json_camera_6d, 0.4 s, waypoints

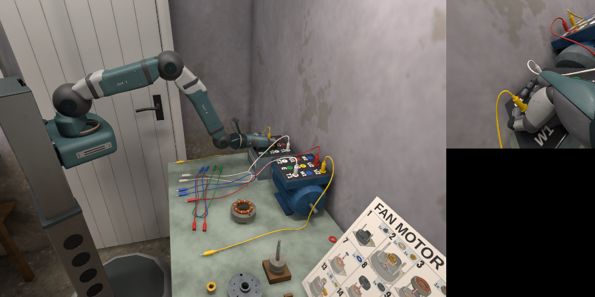R 210 -50 1174, 61 -18 77, 78 32 -54, 17, tips 17 24 107, 17 69 108, 6 42 72. Base. Camera 657, -3 -87 -49
{"arm": {"position": [0.210, -0.050, 1.174], "rotation": [0.146, -0.931, -0.335, 0.780, 0.317, -0.540], "gripper": 0.017, "thumb": [0.017, 0.024, 0.107], "index": [0.017, 0.069, 0.108], "middle": [0.006, 0.042, 0.072]}, "base": [0.000, 0.000, 0.000]}

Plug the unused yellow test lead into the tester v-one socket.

{"arm": {"position": [0.205, -0.060, 1.163], "rotation": [0.153, -0.927, -0.341, 0.777, 0.326, -0.538], "gripper": 0.018, "thumb": [0.017, 0.024, 0.107], "index": [0.017, 0.070, 0.108], "middle": [0.006, 0.045, 0.081]}, "base": [0.000, 0.000, -0.001]}
